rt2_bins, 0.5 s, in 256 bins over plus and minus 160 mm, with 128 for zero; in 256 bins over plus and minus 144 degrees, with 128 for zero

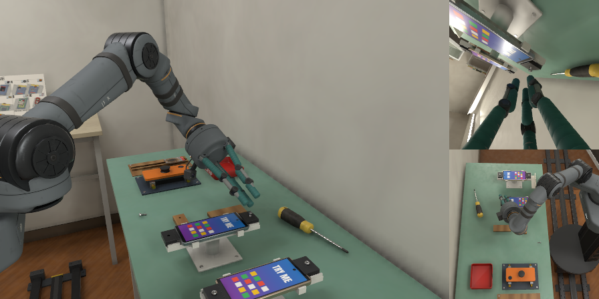R 592 -67 964, 17 -85 -50, 27 52 -81, 20. Base. Camera 241 -630 1307, 44 84 -33, 88 -47 -2

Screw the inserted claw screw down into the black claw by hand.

0 128 128 135 148 159 163 216 128 128 128
